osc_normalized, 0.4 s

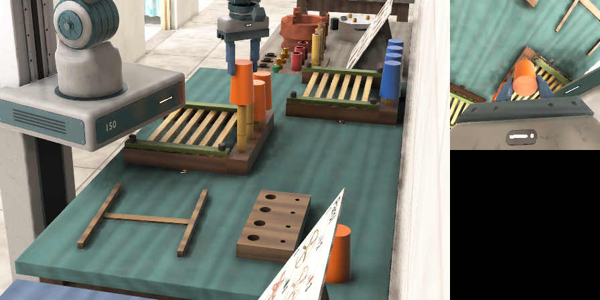R 331 218 1030, 0 0 -100, -52 -86 0, 47. Base. Camera 1192 -1211 1542, -49 77 -40, 84 54 0

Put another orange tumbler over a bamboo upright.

[-0.004, -0.001, -0.389, 0.000, 0.000, 0.000, 0.24, 0.000, 0.000, 0.000]
